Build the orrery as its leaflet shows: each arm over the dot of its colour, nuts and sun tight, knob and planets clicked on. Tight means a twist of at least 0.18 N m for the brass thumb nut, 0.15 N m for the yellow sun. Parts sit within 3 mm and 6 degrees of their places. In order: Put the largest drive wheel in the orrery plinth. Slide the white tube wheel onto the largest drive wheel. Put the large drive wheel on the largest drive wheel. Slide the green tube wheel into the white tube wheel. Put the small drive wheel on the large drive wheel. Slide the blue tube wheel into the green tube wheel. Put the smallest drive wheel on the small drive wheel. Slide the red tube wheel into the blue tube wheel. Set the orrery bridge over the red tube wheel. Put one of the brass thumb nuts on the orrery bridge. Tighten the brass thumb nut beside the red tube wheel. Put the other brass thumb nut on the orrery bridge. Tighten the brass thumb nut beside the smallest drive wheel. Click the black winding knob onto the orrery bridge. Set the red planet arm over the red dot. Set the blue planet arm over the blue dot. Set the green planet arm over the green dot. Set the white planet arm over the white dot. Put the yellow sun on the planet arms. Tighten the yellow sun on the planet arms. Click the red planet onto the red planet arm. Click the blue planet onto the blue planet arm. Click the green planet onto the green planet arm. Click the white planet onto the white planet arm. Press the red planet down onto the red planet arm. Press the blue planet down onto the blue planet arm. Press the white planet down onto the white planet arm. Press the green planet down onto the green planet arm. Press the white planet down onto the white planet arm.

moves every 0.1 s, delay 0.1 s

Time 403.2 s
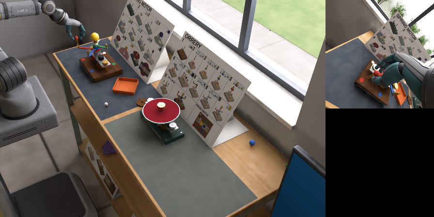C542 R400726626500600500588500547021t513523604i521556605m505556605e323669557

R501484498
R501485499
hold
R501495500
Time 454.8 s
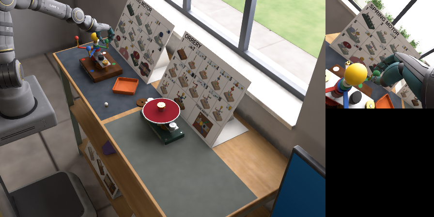C542 R438724615511598514588484544014t513523604i520550606m505551606e360643550

Rt500499500i500501500m501502500
Rt500498500i500502500m500503500
Rt500498500i500503500m500503500
Rt500496500i500504500m500504500
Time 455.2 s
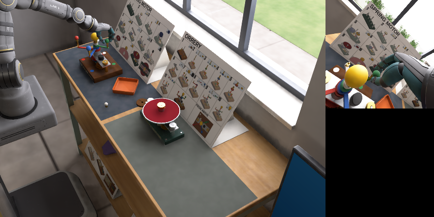C542 R438725616511598514588484545019t513521604i520552606m506553606e360644551

Rt500498500i500506500m500505500
Rt501500500m500503499
Rt500502500i500502499
R501498500
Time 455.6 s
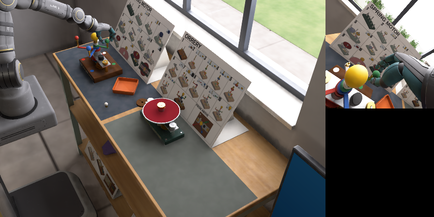C542 R438725616511598514588484545026t513519604i520558606m506558605e360644551

R500494499
R500488498
R500486498496500503500
R501486499492500506500
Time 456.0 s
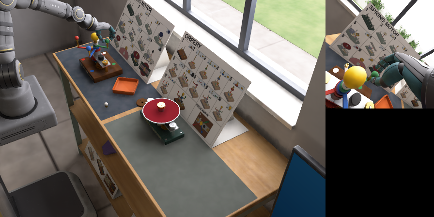C542 R438723616511598514588484544024t513521604i520558605m506558605e360643550

R502490501489500509500
R502494501488500509500
R501498501491500507500
hold
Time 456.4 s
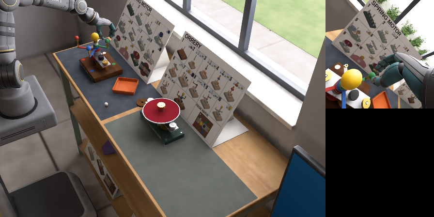C542 R438720616502600503589496546024t513521604i520558605m506558605e363643549

R500500500498500502500
R501499499t500503500i500498500m499497500
Rt500505500i500496500m499495500
Rm500495500
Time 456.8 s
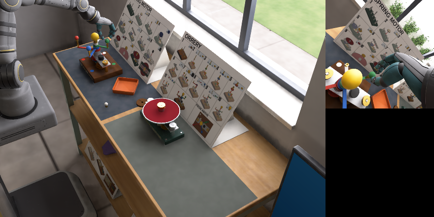C542 R438720616500600500589500545022t513522604i520557605m505556605e364643550

Rt500504500i500496500m500495500
Rt500504500i500496500m500495500
Rt500504500i500496500m500495500
Rt500504500i500496500m500495500
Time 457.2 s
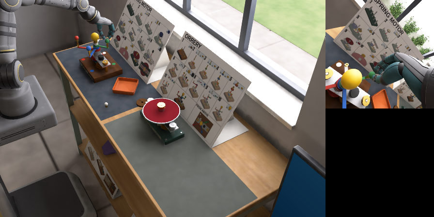C542 R438720616500600500589500546011t513527604i520552605m505550605e364643550

Rt500504500i500496500m500495500
Rt500504500i500496500m500495500
Rt500504500i499495500m500495500
Rt500504500i499495500m500497500
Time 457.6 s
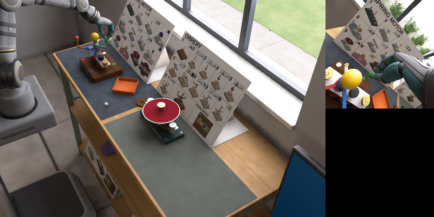C542 R438720616500600500589500546001t513532604i521547605m505544605e364643550

R501503499m500499500
R501507499t500505498i500498499m500497498
R501510499t501510496i499496498m499495497
R501511500t500509497
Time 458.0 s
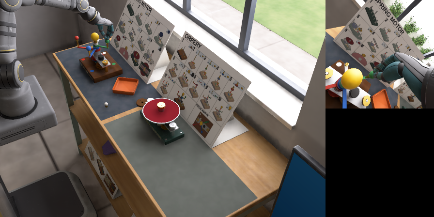C542 R438721616500600500589500546000t513535604i520543605m505542605e364643550

R501510500t500503500i500499500m500498500
R500511499t500507498i499497499m500497499
Rt501511495i499494498m500494497
R500508499t501512495
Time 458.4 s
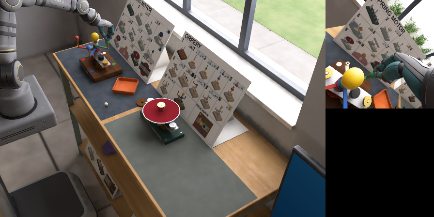C542 R438722616500600501589499546000t513537604i520543605m505541605e365644551

R500504499
R500497500
R500493500
R500491500
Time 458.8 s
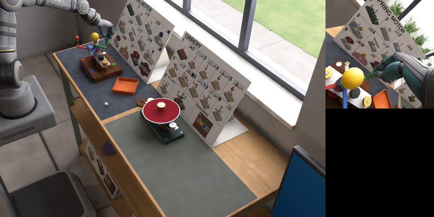C542 R438722616500600500589500545000t514538604i521543605m506540605e365644551

R500492499
hold
hold
hold
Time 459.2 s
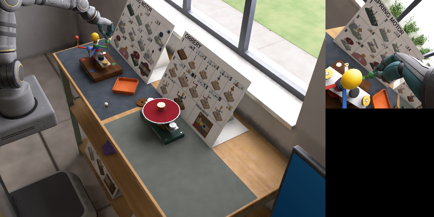C542 R438720616500600500589500545000t514538604i521543605m506540605e364643550

hold
R501495493t500508496i498496498m499497498
R501492485500499500500t499498499i499504500m500506500
R502495469500497500500t499486501i500513501m500514501
R503504455500495500500t499482501i501514500m500514500
R504514444500494500500i500512500m500513501
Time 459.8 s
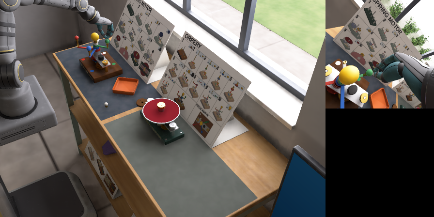C542 R438718612500600500589500546000t513534603i520547605m505546605e364641547

R503521439500493500500
R502526439500493500500t500497500
R502528440500494501500
R502527445500494501500
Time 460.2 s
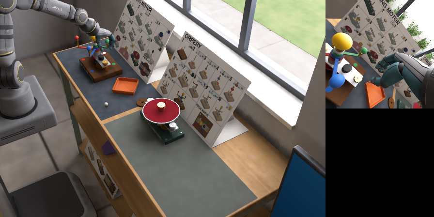C542 R439724594500600500585499553026t512520604i520559605m505559606e367636535

R502524451500495501500
R502522457500495500500
R503520462499496500500
R503518466499497500500
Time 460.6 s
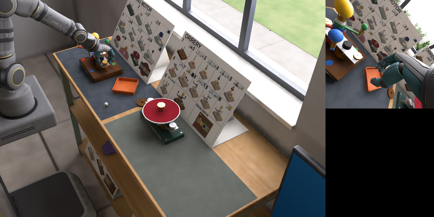C542 R439732578500600501582500558027t513519604i520559605m505559606e370635526

R503516468499497500500e509500489
R502517468500497500500
R503522462500495500500
R504528454501495499500
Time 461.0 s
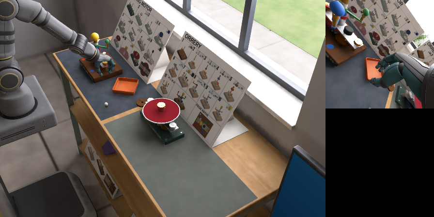C542 R439737568499600500580501560027t513519604i520559605m505559606e374634522

R504532450500494499500
R504532449500495499500
R503529457500495499500
R502525467
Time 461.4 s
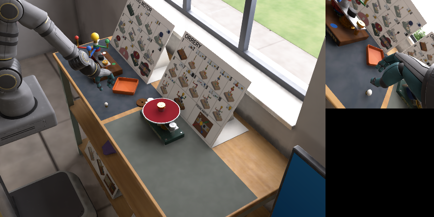C542 R440747553499600500576500565027t513519604i520559605m505559606e380636521

R501517480
R501509490
hold
hold
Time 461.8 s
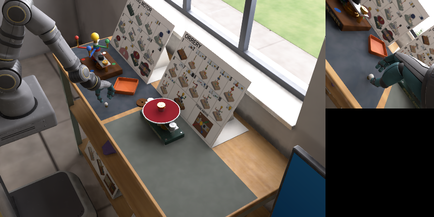C542 R441753544500600500574500567027t513519604i520559605m505559606e386638521

hold
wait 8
R500506500
R500513499
R500518499
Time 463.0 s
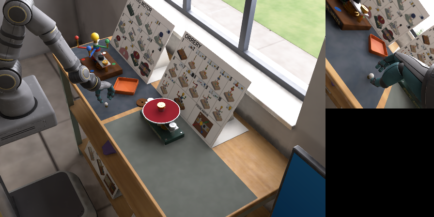C542 R441754544500600500574500567027t513519604i520559605m505559606e386638521

R500518499t500503500i500497500m500496500
R500513500t500505500i500495500m500494500
Ri500495500m500494500
Rt500504500i500495500m500494500
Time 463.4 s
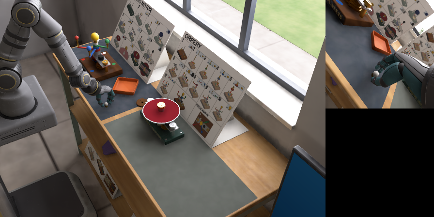C542 R441759544500600500574500567020t513522604i520556605m505555606e391641523

Rt500504500i500495500m500494500
Ri500495500m500494499
Rt500504500i500495500m500494499
Rt500499500i500494500m500499499
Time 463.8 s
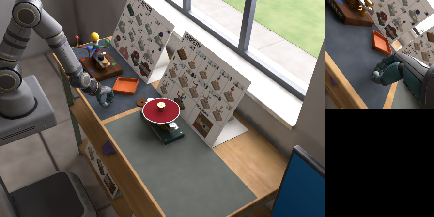C542 R441760544500600500574500567011t513525605i520550606m506549606e392641523

Ri500494500
Rt500505499i499499499m500497499
Rt501511498i499499499m500495499
hold
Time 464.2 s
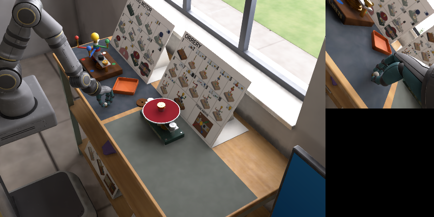C542 R441760544500600500574500567011t513524605i520547606m506548605e392641523

Rt501509498i499497499
Rt500507498m499495498
hold
hold
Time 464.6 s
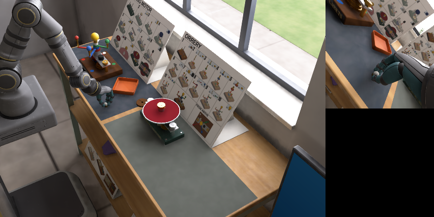C542 R441760544500600500574500567009t513526605i520548606m505548606e392641523

R501501500
hold
hold
hold
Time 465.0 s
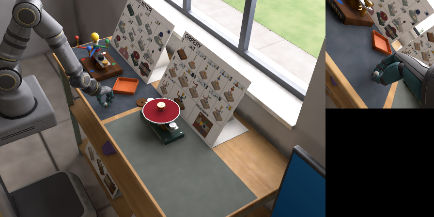C542 R441760544500600500574500567009t513526605i520548606m505548606e392641523

R500491503
R499480507500502500500
R497465519500506500500
R495455530500511500500
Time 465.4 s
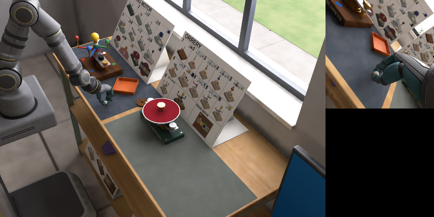C542 R441757545500600500575500566009t513526605i520548606m505548606e390640523

R494450542500515500500
R492449548500517500500t499509498
R492450553500519500500t499510497i500496498
R491452555500519500500m500495497
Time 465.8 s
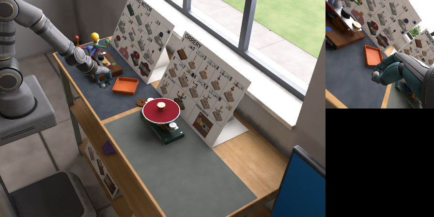C542 R439741558500600500584500554009t513526605i520548606m505548606e375635521

R491454557500520500500t500510497
R490455559500520500500m500494497
R490457560500521500500i499496499
R490459561500521500500
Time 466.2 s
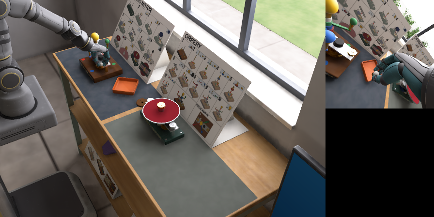C542 R436727576500600500594500534008t513527605i521548605m506548605e367633520

R489462562500522500500
R489464564500522500500e524509529
R489468566500523500500
R490472567500524500500
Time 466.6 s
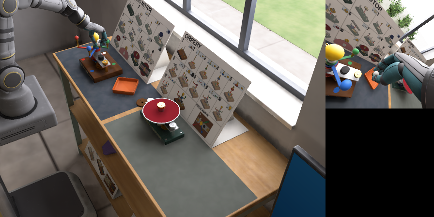C542 R432714597500600500599500511008t513527605i520547605m506548605e370635527

R489480569501524500500
R489491568501524500500
R490511561500522500500
R492529551500518499500
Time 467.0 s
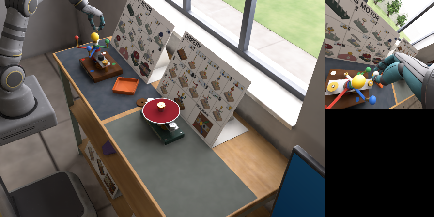C542 R428708618500600500599501484008t513527605i520547605m506548605e381643543

R495538534500512499500
R497536519501507499500
R500524506
R501513501
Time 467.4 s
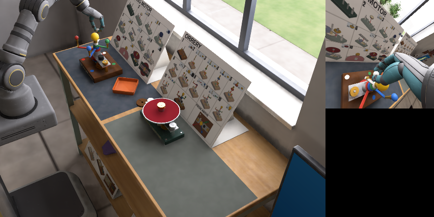C542 R426719630500600500595500470008t513527605i520547605m506548605e384656559

hold
hold
hold
hold
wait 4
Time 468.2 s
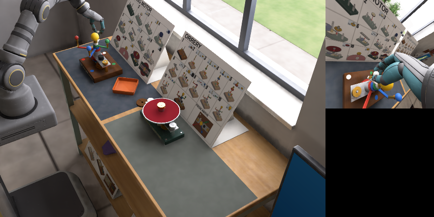C542 R426721630500600500595500470008t513527605i520547605m506548605e385657560

hold
R500499498
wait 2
R501499499
Rt501510497
hold
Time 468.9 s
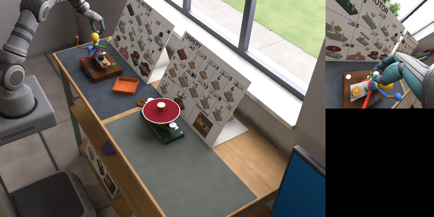C542 R426721630500600501595500470008t513527605i520547605m506548605e384657560

hold
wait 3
R500503499
R500506499
R500508499
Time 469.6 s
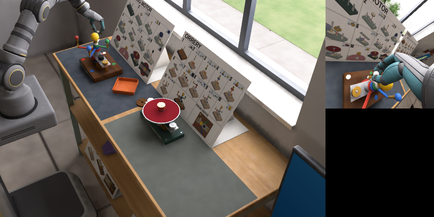C542 R426721630500600501595500470008t513527605i520548605m506548605e384657560

R500507499
R500505499
hold
hold
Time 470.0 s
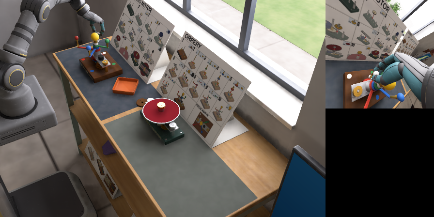C542 R426723630500600501595500470008t513527605i520548605m506548605e385657560

hold
hold
hold
hold
R501496499
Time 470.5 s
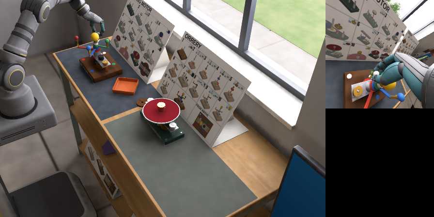C542 R426724630500600501595500470008t513527605i520548605m506548605e385658560

R501492499
R501492499
hold
hold
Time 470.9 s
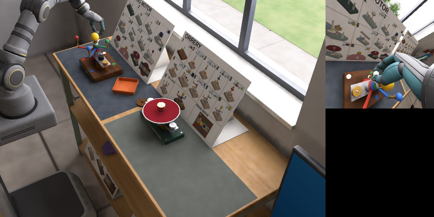C542 R426722630500600501595500470008t513527605i520548605m506548605e385657560

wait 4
R500499500
hold
hold
R501499499
Rm499495498
